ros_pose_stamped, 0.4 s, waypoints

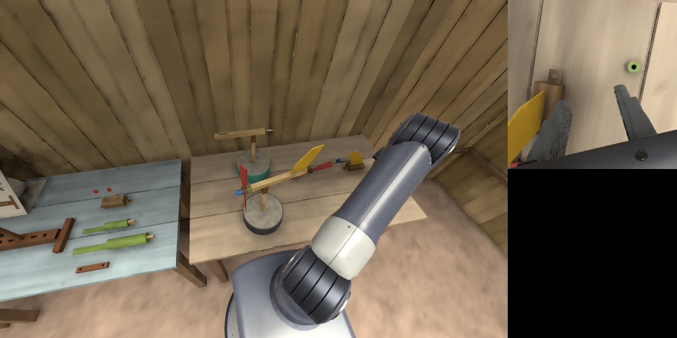R 452 -545 100, 29 -29 -91, -89 -42 -15, 46. Base. Head -12 52. Camera 15 136 809, 61 -13 -78, -20 -98 0
pose: {position: {x: 0.4522, y: -0.5449, z: 0.1005}, orientation: {x: 0.818, y: -0.536, z: 0.206, w: 0.044}}
gripper: {position: 0.0458}
base: {forward: 0.0000, left: 0.0000, turn_left: 0.000}
head: {pan: -0.204, tilt: 0.901}

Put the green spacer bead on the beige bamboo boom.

pose: {position: {x: 0.4170, y: -0.5867, z: 0.0353}, orientation: {x: 0.854, y: -0.495, z: 0.139, w: 0.079}}
base: {forward: 0.0000, left: -0.0001, turn_left: 0.000}
